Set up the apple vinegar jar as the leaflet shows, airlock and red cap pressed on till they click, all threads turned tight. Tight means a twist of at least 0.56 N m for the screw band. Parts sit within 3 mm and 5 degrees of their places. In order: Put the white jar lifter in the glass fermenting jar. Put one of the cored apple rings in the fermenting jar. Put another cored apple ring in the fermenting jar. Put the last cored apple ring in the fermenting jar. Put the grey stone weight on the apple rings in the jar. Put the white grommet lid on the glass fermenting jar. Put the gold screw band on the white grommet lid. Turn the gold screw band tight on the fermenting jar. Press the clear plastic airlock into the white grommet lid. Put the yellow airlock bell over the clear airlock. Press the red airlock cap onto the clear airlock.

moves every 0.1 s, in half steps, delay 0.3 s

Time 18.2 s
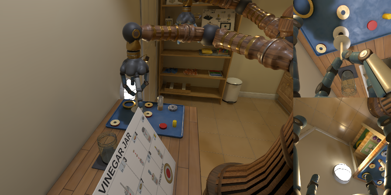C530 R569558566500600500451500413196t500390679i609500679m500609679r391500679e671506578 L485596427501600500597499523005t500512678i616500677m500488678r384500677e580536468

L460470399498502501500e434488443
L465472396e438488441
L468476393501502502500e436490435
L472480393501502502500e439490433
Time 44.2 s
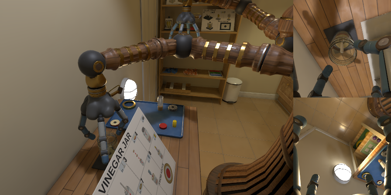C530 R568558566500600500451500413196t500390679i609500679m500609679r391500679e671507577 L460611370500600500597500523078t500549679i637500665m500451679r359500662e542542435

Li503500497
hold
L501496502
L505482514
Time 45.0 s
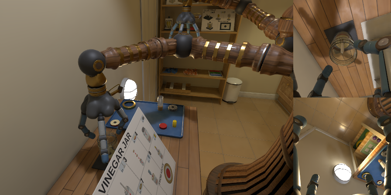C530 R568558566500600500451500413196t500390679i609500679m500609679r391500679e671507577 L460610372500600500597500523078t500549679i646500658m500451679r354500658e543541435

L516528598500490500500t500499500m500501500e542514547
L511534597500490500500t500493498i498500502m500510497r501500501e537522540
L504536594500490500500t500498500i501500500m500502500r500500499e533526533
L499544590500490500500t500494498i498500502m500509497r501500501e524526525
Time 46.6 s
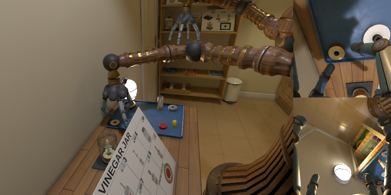C530 R569558566500600500451500413196t500390679i609500679m500609679r391500679e671507577 L460630432500600500590500543061t500540679i642500661m500460679r354500657e562553456

L499498496
Le490498492
hold
hold
hold
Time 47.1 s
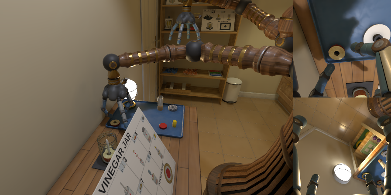C530 R569558566500600500451500413196t500390679i609500679m500609679r391500679e671507577 L460630432500600500590500543061t500540679i645500658m500460679r354500657e562553456

L510516500
L518532505
L519540506
L515538504e504518502
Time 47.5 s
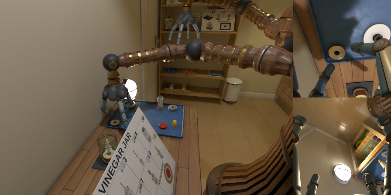C530 R569558566500600500451500413196t500390679i609500679m500609679r391500679e671507577 L460630432500600500590500543061t500540679i645500658m500460679r354500657e562552456

L510534500
L506528501
L511516509
L521506520
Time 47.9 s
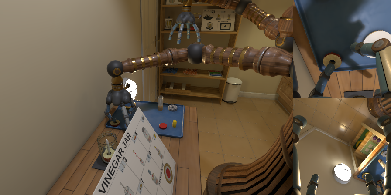C530 R569558566500600500451500413196t500390679i609500679m500609679r391500679e671507577 L464639434500600500590500543061t500540679i645500658m500460679r354500657e565556458

L529500528
L532500532
L528500530m501501500
L520498522e507496507
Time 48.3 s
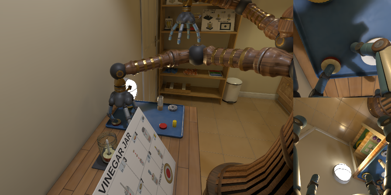C530 R568558566500600500451500413196t500390679i609500679m500609679r391500679e671507577 L467642437499600500590501543062t500540679i645500658m500459679r354500657e568559460

L502486506
L483476490m501501500
L464484476m500501500
L454500471
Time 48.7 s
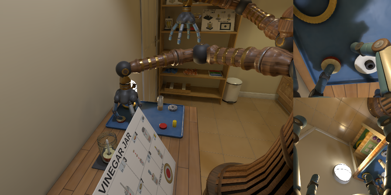C530 R569558566500600500451500413196t500390679i609500679m500609679r391500679e671507577 L472641443500600500590500543061t500540679i645500658m500459679r354500657e574559464

L466518479m499500500
L486528490
L501520497
hold
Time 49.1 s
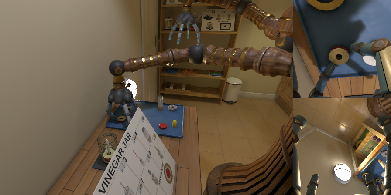C530 R568558566500600500451500413196t500390679i609500679m500609679r391500679e671507577 L464640439500600500590500543060t500540679i645500658m500460679r354500657e567558459

Lt500496500m500504500
hold
Lt500496500
Lt500495500m500504500
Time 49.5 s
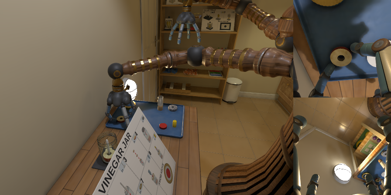C530 R569558566500600500451500413196t500390679i609500679m500609679r391500679e671507577 L463643438500600500590500543060t500539678i645500658m500460678r354500657e565560457

Lm500504500
Lt500495500m500504500
Lt500494499m500505500
L498506497t500494499m500505500
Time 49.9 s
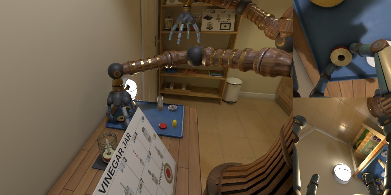C530 R569558566500600500451500413196t500390679i609500679m500609679r391500679e671507577 L463642439500600500590500543054t500537679i645500658m500464679r354500657e565560457

Lt500498499m500501500
Lt500488495i499500501m500514494r503500503
Lt500478489i495500504m500527485r507500506
Lt500471484i491500507m500536477r508500506
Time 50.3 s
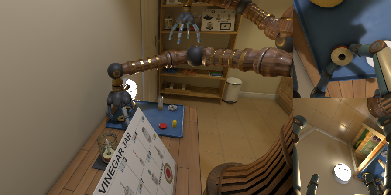C530 R569558566500600500451500413196t500390679i609500679m500609679r391500679e671507577 L463642439501600500590499543049t500536680i645500658m500467679r354500657e565560457

Lt500473485i491500507m501535478r508500506
Lt500474486i492500506m501534479r508500506
Li492500506m501534480r508500505
Li492500505r508500505
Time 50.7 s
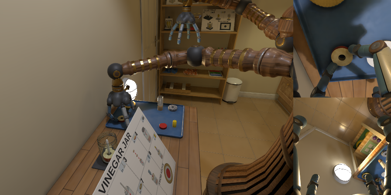C530 R569558566500600500451500413196t500390679i609500679m500609679r391500679e671507577 L463643439501600500590499543043t500533678i639500664m499470677r361500663e565560457

Li492500505r508500505
L501490494i493500504r508500505e497490499
L500466493i492500504r508500505
L500438483t500475487r509500504
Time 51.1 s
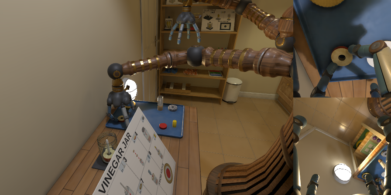C530 R569558566500600500451500413196t500390679i609500679m500609679r391500679e671507577 L463643439500600500590499543043t500532678i629500670m499470677r370500669e565560457

L502420464500504500500i494500503r508500504
L501416446500506500500i494500502r506500503e483462490
L498424431500506500500e473460482
L498432423499506498500e470464477
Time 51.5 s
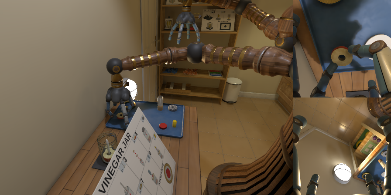C530 R568558566500600500451500413196t500390679i609500679m500609679r391500679e671507577 L463634436500600500590500543043t500532678i621500675m499470677r380500675e565555458

L497438417499508498500
L497440415500508500500
L499446411500506500500
L499448411499506498500e463476464
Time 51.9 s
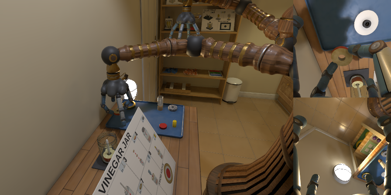C530 R569558566500600500451500413196t500390679i609500679m500609679r391500679e671507577 L462617421500600500593500538043t500532678i615500677m499470677r384500677e562546456

L500454408499506498500e460474459
L497456407500506500500e462476458
L498460405500506500500e458482453
L499466403500506500500e460484452
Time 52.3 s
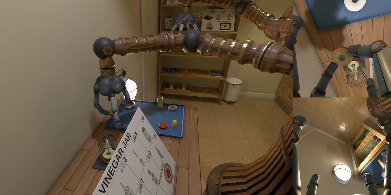C530 R569558566500600500451500413196t500390679i609500679m500609679r391500679e671507577 L461606402500600500595500532043t500532678i615500677m499470677r384500677e555540450

L500472401499506498500e459486448
L499484413
L497502436
L500510461
